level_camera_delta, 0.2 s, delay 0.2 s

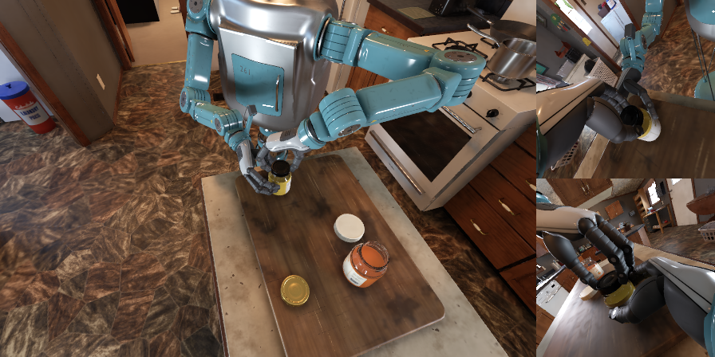R 39 511 407, 89 34 -31, -33 0 -95, 52, tips 15 14 124, 21 80 125, 4 80 125. L 42 466 407, 0 100 0, 97 0 -25, 41, tips 20 -18 124, 21 -75 125, 3 -74 125. Camera 576, 2 79 62, 100 -2 0

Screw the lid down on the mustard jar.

R500500500500500500485t502538489i499476495m500486497 L500500501500518500484t495464489i499525493m501513496
